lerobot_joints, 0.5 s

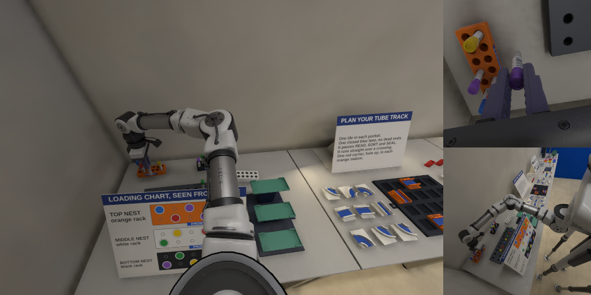R joints -2 102 -104 80 107 -78 -27, 690 390 931, -2 1 -100, -96 -26 2, 15. Torso joints 667. Base. Camera 253 8 1465, 74 7 -67, 9 -100 0
{"j1.pos": -1.9, "j2.pos": 102.5, "j3.pos": -104.2, "j4.pos": 79.9, "j5.pos": 106.6, "j6.pos": -78.2, "j7.pos": -26.8, "grip.pos": 14, "t1.pos": 667.3, "forward.pos": 0.0, "left.pos": 0.0, "turn_left.pos": 0.0}

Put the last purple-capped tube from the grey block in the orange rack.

{"j1.pos": -8.3, "j2.pos": 98.7, "j3.pos": -104.9, "j4.pos": 64.0, "j5.pos": 105.6, "j6.pos": -80.1, "j7.pos": -35.5, "grip.pos": 10, "t1.pos": 667.5, "forward.pos": -0.2, "left.pos": -0.1, "turn_left.pos": 0.0}
